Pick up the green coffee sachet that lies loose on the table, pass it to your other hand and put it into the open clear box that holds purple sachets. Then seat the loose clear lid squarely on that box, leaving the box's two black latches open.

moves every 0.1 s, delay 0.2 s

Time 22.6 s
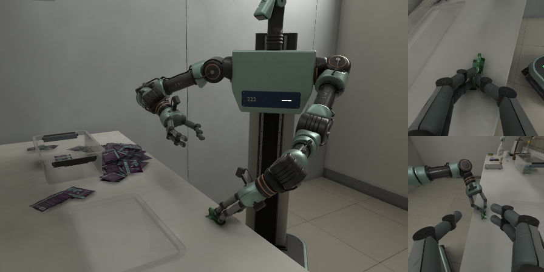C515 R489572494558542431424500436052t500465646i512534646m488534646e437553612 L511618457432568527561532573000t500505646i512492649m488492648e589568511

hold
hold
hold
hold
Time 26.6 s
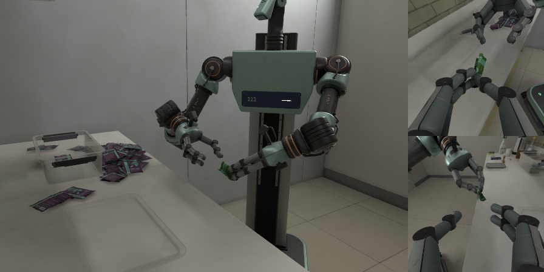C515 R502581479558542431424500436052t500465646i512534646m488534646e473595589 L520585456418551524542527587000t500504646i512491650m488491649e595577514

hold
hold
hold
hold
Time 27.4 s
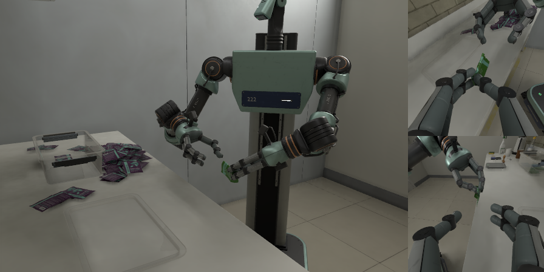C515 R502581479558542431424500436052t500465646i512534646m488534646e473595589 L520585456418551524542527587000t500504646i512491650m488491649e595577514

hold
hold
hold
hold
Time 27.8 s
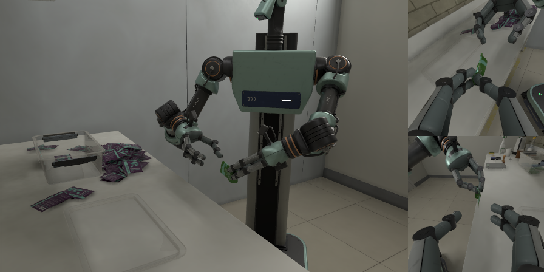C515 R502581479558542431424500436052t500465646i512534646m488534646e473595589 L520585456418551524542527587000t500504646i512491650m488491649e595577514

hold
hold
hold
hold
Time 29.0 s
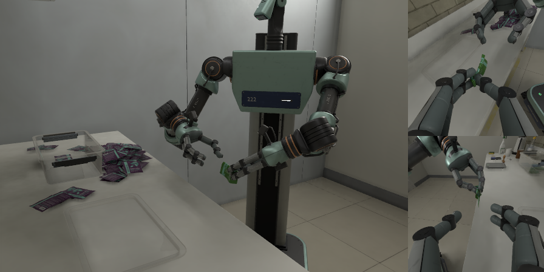C515 R502581479558542431424500436052t500465646i512534646m488534646e473595589 L520585456418551524542527587000t500505647i512491650m488491649e595577514

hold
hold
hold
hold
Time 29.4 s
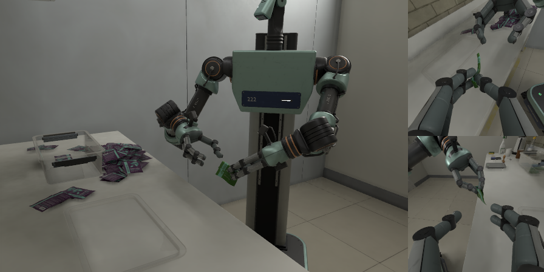C515 R502581479558542431424500436052t500465646i512534646m488534646e473595589 L520585456418551524542527587000t500505647i512492649m488490649e595577514

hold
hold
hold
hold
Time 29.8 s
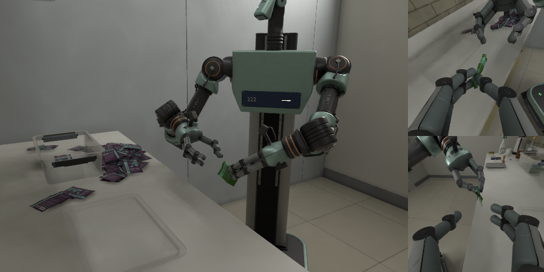C515 R502581479558542431424500436052t500465646i512534646m488534646e473595589 L520585456418551524542527587000t500505647i512492649m488491648e595577514

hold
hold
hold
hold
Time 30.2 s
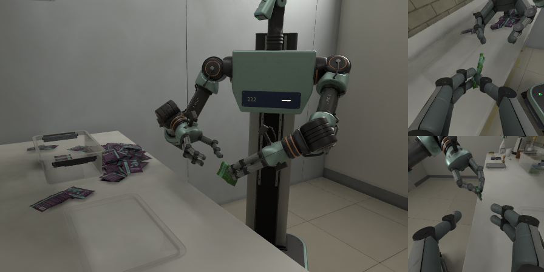C515 R502581479558542431424500436052t500465646i512534646m488534646e473595589 L520585456418551524542527587000t500505647i512492649m488491648e595577514

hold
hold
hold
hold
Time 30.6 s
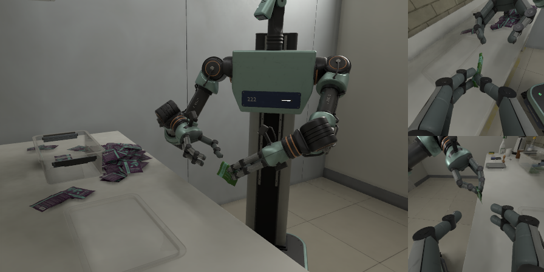C515 R502581479558542431424500436052t500465646i512534646m488534646e473595589 L520585456418551524542527587000t500505647i512492649m488491648e595577514

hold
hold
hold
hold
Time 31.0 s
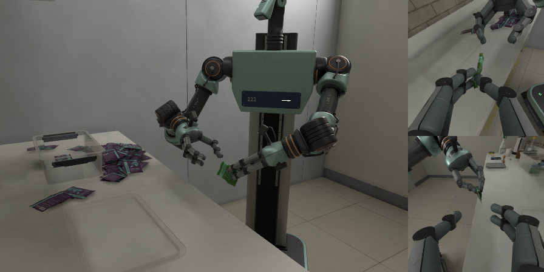C515 R502581479558542431424500436052t500465646i512534646m488534646e473595589 L520585456418551524542527587000t500505647i512492649m488491648e595577514

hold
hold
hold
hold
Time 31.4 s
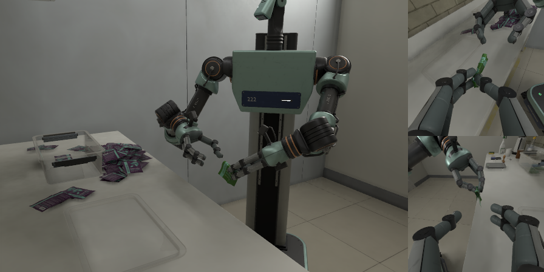C515 R502581479558542431424500436052t500465646i512534646m488534646e473595589 L520585456418551524542527587000t500505647i512492649m488491648e595577514

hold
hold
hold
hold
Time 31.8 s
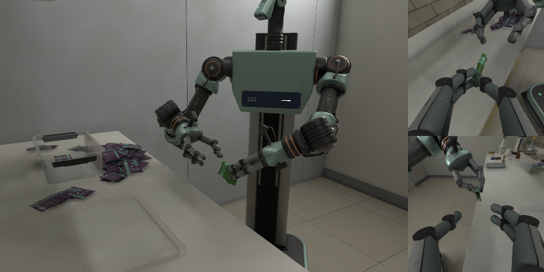C515 R502581479558542431424500436052t500465646i512534646m488534646e473595589 L520585456418551524542527587000t500505647i512492649m488491648e595577514

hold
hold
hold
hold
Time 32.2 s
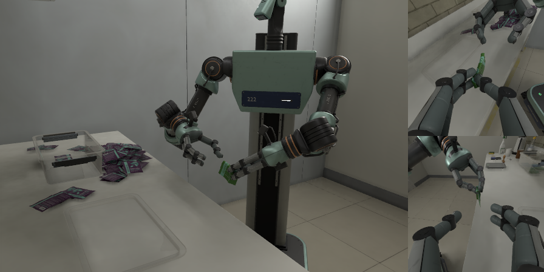C515 R502581479558542431424500436052t500465646i512534646m488534646e473595589 L520585456418551524542527587000t500505647i512492649m488490649e595577514

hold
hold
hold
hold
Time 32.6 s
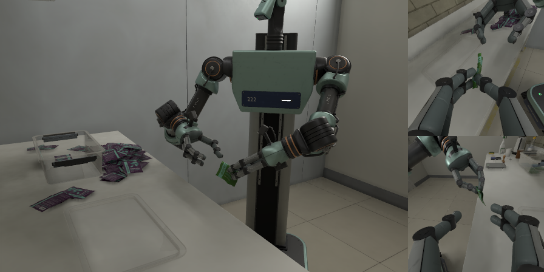C515 R502581479558542431424500436052t500465646i512534646m488534646e473595589 L520585456418551524542527587000t500505647i512492649m488492648e595577514

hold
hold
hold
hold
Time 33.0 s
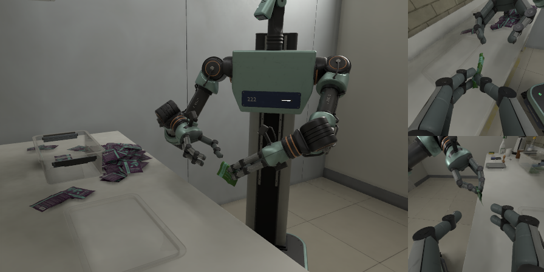C515 R502581479558542431424500436052t500465646i512534646m488534646e473595589 L520585456418551524542527587000t500505647i512492649m488492648e595577514

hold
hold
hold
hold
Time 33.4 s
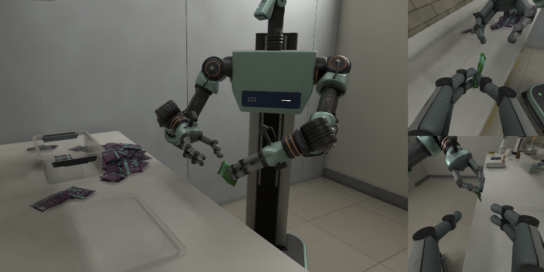C515 R502581479558542431424500436052t500465646i512534646m488534646e473595589 L520585456418551524542527587000t500505647i512492649m488492648e595577514

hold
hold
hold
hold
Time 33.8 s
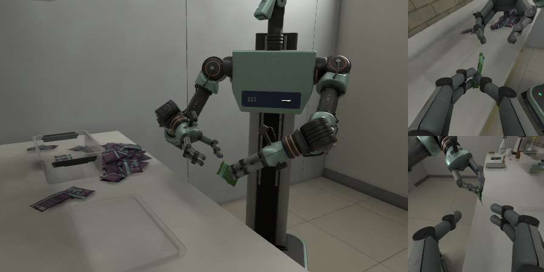C515 R502581479558542431424500436052t500465646i512534646m488534646e473595589 L520585456418551524542527587000t500505647i512492649m488491648e595577514

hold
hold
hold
R503499497t500503500i500498500m500498500
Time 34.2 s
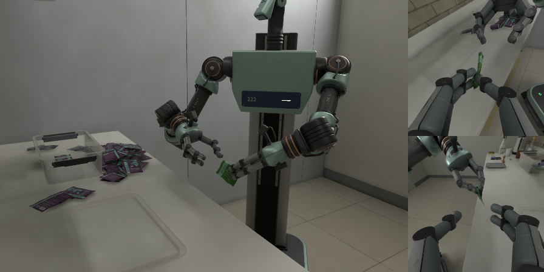C515 R502581479558542431424500436052t500465646i512534646m488534646e473595589 L520585456418551524542527587000t500505647i512492649m488491648e595577514

R506500492t500505500i500495500m500495500
R510502486t500505500
R513504483t500505500i500495500m500495500
R514505482t500505500i500495500m500495500
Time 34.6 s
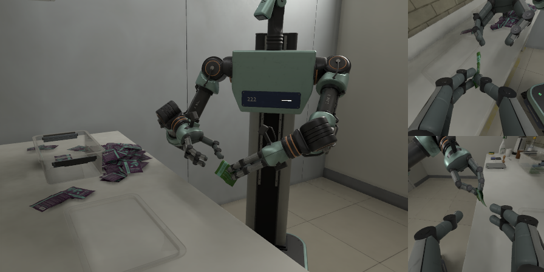C515 R504581476558542431424500436046t500468646i512532646m488532646e475596586 L520585456418552524542527587000t500505647i512492649m488491648e595577514

R514506484t500505500i500495500m500495500
R513506487t500505500i500495500m500495500
R510505490t500505500i500496500m500496500
R507504493t500505500i500496500m500496500
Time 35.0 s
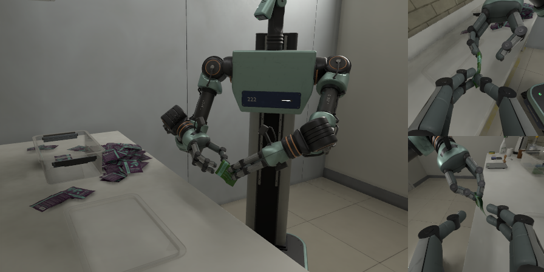C515 R509584469559542431424500435034t500474646i512526646m488526646e487599578 L520585456418551524542527587000t500505647i512492649m488491648e595577514

R505502495t500505500i500496500m500496500
R504501498t500505500i500496500m500496500
Rt500505500i500496500m500496500
Rt500505500i500496500m500496500
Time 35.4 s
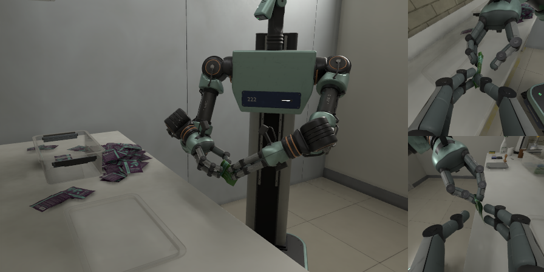C515 R512586465558542431424500435024t500480646i512521646m488521646e492599575 L520585456418551524542527587000t500505647i512492649m488491648e595577514

Rt500505500i500496500m500496500
Rt500505500i500496500m500496500
Rt500505500i500496500m500496500
Rt500505500i500496500m500496500
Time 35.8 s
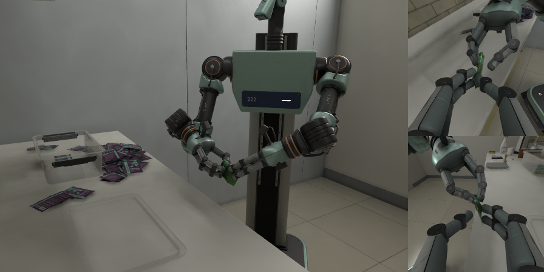C515 R512586465558542431424500436013t500486646i512516646m488517646e493599574 L520585456418551524542527587000t500505647i512492649m488491648e595577514

Rt500505500i500496500m500495500
Rt500505500i500496500m500495500
Rt500505500i500495500m500495500
Rt500505500i500495500m500495500
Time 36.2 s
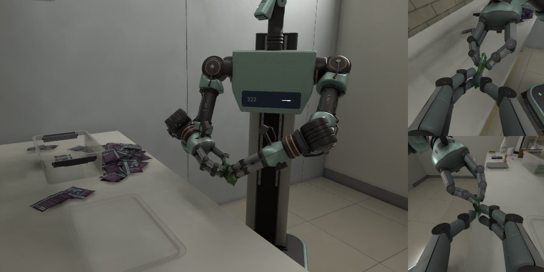C515 R512586465558542431424500436002t500492646i512512646m488512647e493599574 L520585456418551524542527587000t500505647i512492649m488491648e595577514

Rt500505500i500495500m500495500
Ri500494500m500494500
Rt500502499i500493499m500493499
Ri500492499m500492499
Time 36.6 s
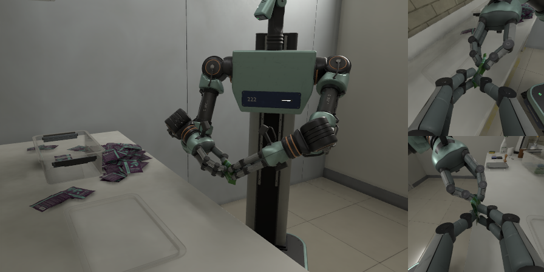C515 R512586465558542431424500436000t500495647i512510648m488509648e493599574 L520585456418551524542527587000t500505647i512492649m488491648e595577514

Rt500506497i500496498m500496498
Rt500510496i500494497m500494497
Rt500513494i500492496m500492496
Rt500514494i500490496m500490496
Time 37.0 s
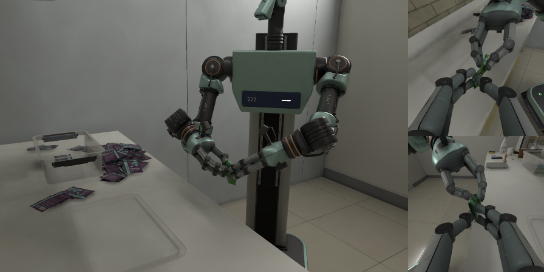C515 R512586465558542431424500436000t500493647i512507648m488506648e493599574 L520585456418551524542527587000t500505647i512491649m488491648e595577514

hold
hold
hold
hold
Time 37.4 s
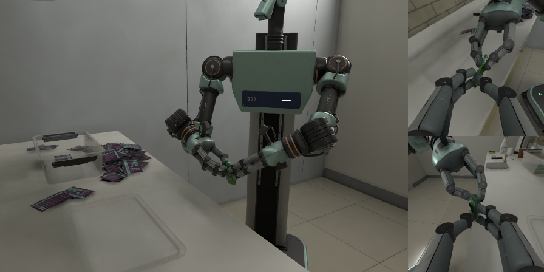C515 R512586465558542431424500436000t500494647i512508648m488507648e493599574 L520585456418551524542527587000t500505647i512491650m488491648e595577514

hold
hold
hold
hold
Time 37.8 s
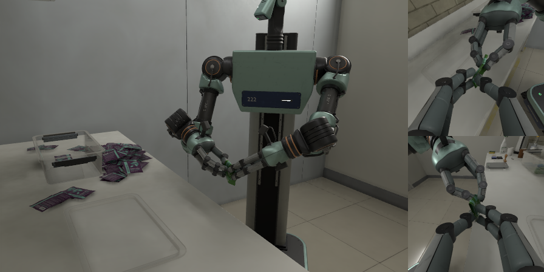C515 R512586465558542431424500436000t500494647i512508648m488506648e493599574 L520585456418551524542527587000t500505647i512491650m488491648e595577514

hold
hold
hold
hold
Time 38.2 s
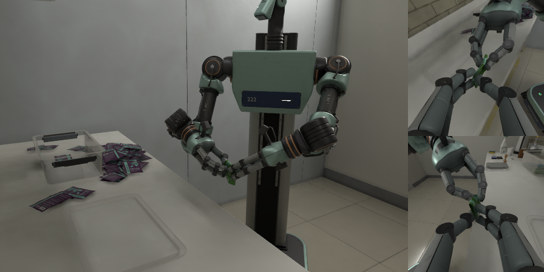C515 R512586465558542431424500436000t500494647i512508648m488506648e493599574 L520585456418551524542527587000t500505647i512491650m488491648e595577514

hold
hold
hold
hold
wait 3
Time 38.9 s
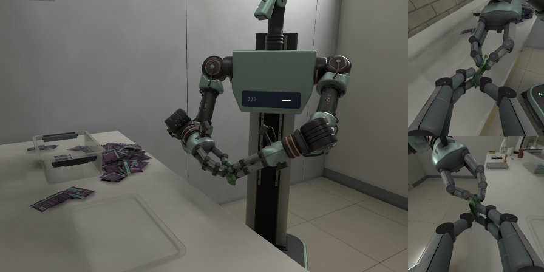C515 R512586465558542431424500436000t500494647i512508648m488506648e493599574 L520585456418551524542527587000t500505647i512491650m488491648e595577514

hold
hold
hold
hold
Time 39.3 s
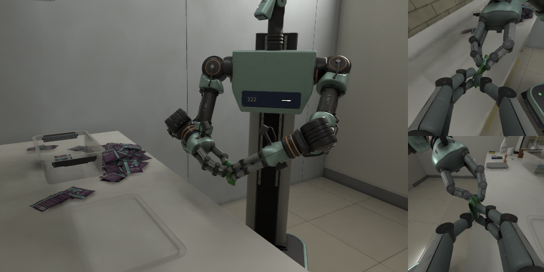C515 R512586465558542431424500436000t500494647i512508648m488506648e493599574 L520585456418551524542527587000t500505647i512491650m488491648e595577514

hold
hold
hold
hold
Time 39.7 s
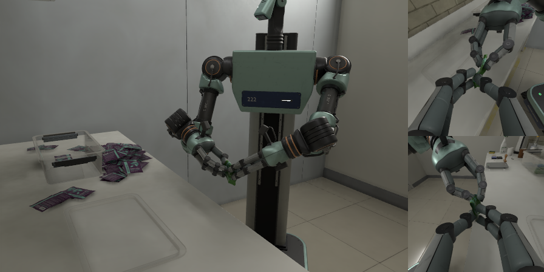C515 R512586465558542431424500436000t500494647i512508648m488506648e493599574 L520585456418551524542527587000t500505647i512492649m488491648e595577514

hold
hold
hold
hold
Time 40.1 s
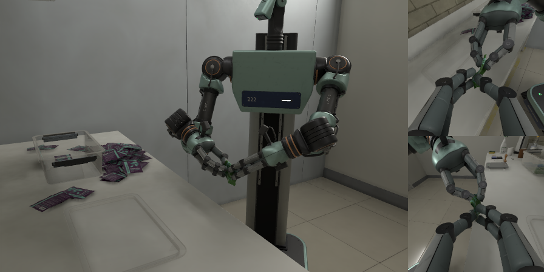C515 R512586466558542431424500436000t500494647i512508648m488506648e493599574 L520585456418551524542527587000t500505647i512492649m488491648e595577514

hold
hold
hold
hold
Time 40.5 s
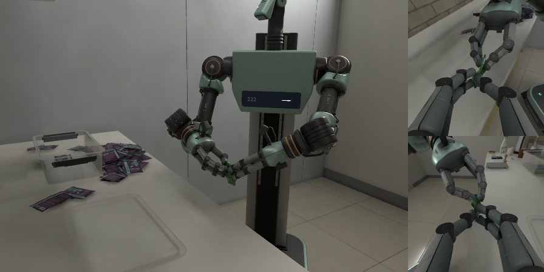C515 R512586465558542431424500436000t500494647i512508648m488506648e493599574 L520585456418551524542527587000t500505646i512492649m488491648e595577514

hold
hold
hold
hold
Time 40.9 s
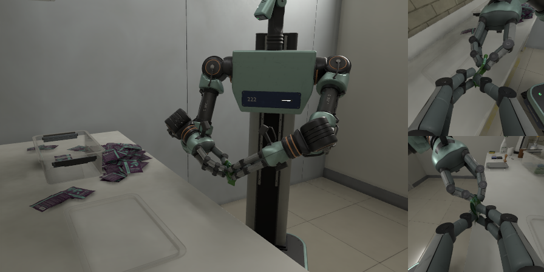C515 R512586466558542431424500436000t500494647i512508648m488506648e493599574 L520585456418551524542527587000t500505646i512491649m488491648e595577514

Rm500490495
hold
hold
hold
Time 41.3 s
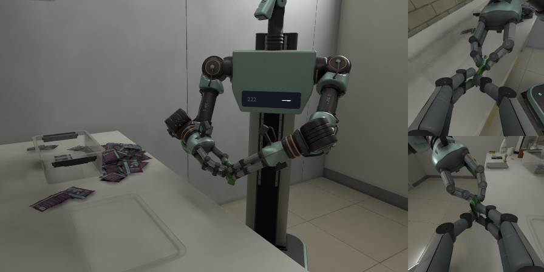C515 R512586465558542431424500436000t500495647i512508648m488507648e493599574 L520585456418551524542527587000t500505647i512491650m488491648e595577514

hold
hold
hold
Ri500489495
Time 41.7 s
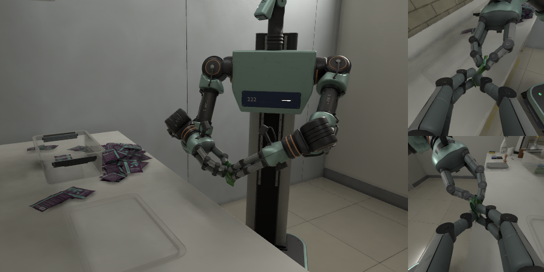C515 R512586465558542431424500436000t500495647i512508648m488507648e493599574 L520585456418551524542527587000t500505647i512492649m488491648e595577514

hold
hold
hold
hold
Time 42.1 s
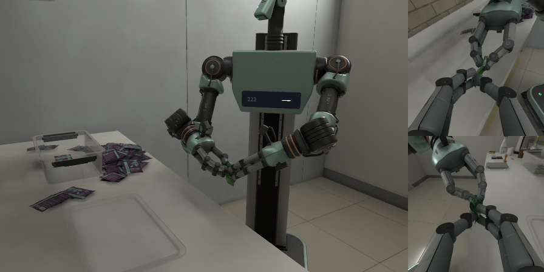C515 R512586465558542431424500436000t500495647i512508648m488507648e493599574 L520585456418551524542527587000t500505647i512492649m488491648e595577514

hold
hold
hold
hold
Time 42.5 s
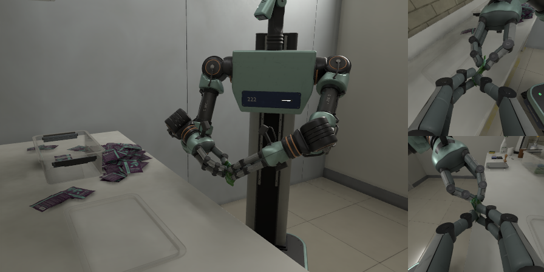C515 R512586465558542431424500436000t500495647i512508648m488507648e493599574 L520585456418551524542527587000t500505647i512492649m488491648e595577514

hold
hold
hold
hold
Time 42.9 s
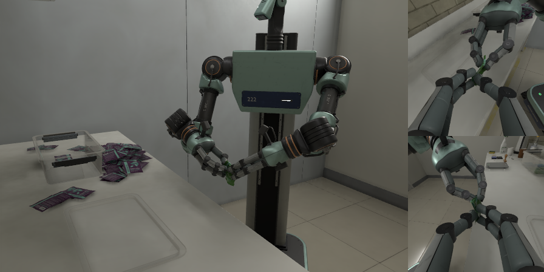C515 R512586465558542431424500436000t500495647i512508648m488507648e493599574 L520585456418551524542527587000t500505647i512492649m488491648e595577514

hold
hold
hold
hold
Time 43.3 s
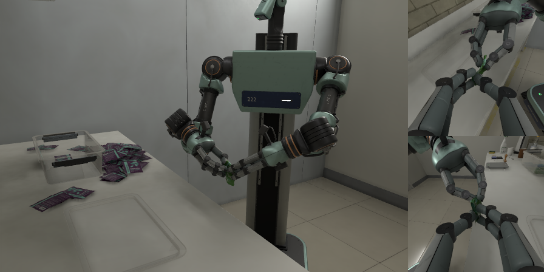C515 R512586465558542431424500436000t500495647i512508648m488507648e493599574 L520585456418551524542527587000t500505647i512492649m488491648e595577514

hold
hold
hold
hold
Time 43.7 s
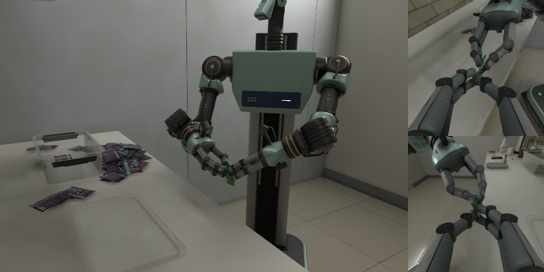C515 R512586465558542431424500436000t500495647i512508648m488507648e493599574 L520585456418551524542527587000t500505647i512492649m488492648e595577514

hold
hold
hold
Rt500513494
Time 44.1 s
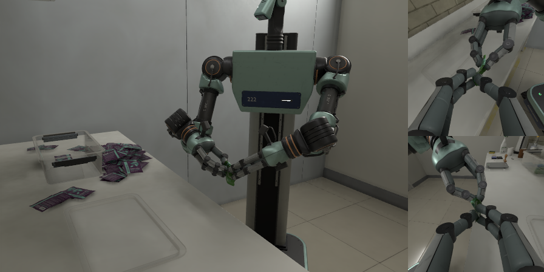C515 R512586466558542431424500436000t500495647i512508648m488507648e493599574 L520585456418551524542527587000t500505647i512492649m488492648e595577514

hold
hold
hold
hold
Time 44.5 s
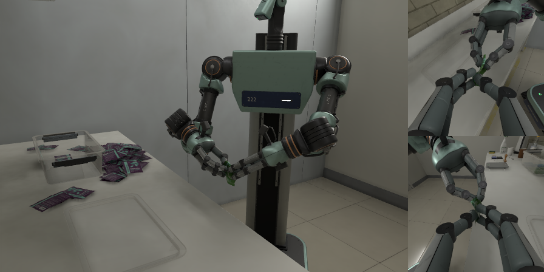C515 R512586466558542431424500436000t500495647i512508648m488507648e493599574 L520585456418551524542527587000t500505647i512492649m488492648e595577514

hold
hold
hold
hold
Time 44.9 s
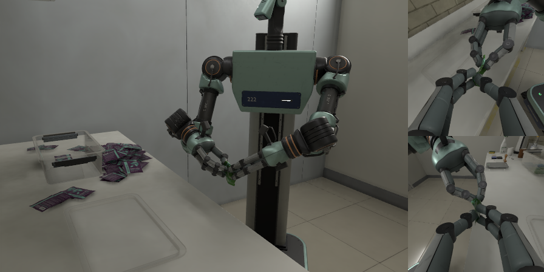C515 R512586466558542431424500436000t500495647i512509648m488507648e493599574 L520585456418551524542527587000t500505647i512492649m488492648e595577514

hold
hold
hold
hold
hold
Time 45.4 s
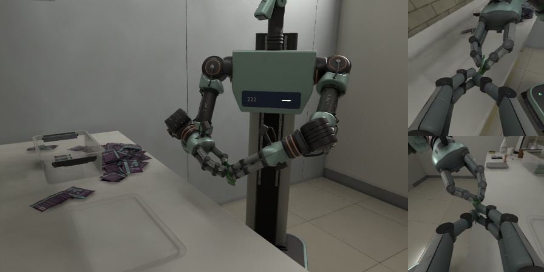C515 R512586466558542431424500436000t500495647i512509648m488507648e493599574 L520585456418551524542527587000t500505647i512492649m488492648e595577514

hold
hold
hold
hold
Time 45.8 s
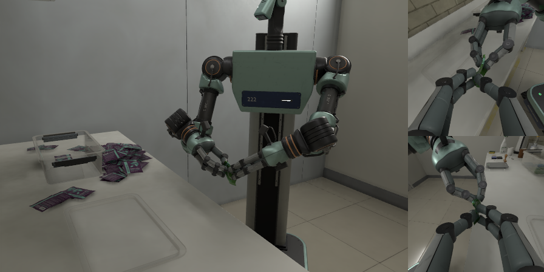C515 R512586465558542431424500436000t500495647i512509648m488507648e493599574 L520585456418551524542527587000t500505647i512492649m488492648e595577514

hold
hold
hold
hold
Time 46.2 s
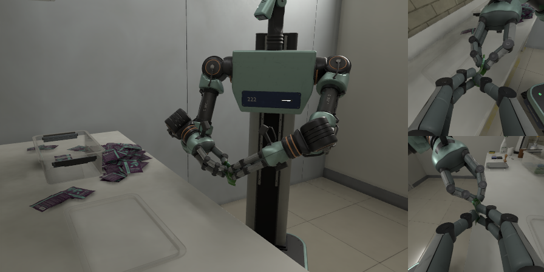C515 R512586466558542431424500436000t500495647i512509648m488507648e493599574 L520585456418551524542527587000t500505647i512492649m488492648e595577514

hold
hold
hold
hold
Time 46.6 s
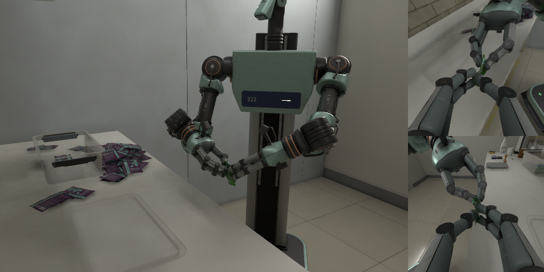C515 R512586466558542431424500436000t500495647i512509648m488507648e493599574 L520585456418551524542527587000t500505647i512492649m488492648e595577514

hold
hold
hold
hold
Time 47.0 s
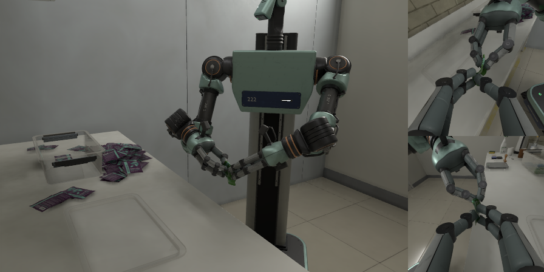C515 R512586466558542431424500436000t500495647i512509648m488507648e493599574 L520585456418551524542527587000t500505647i512492649m488492648e595577514

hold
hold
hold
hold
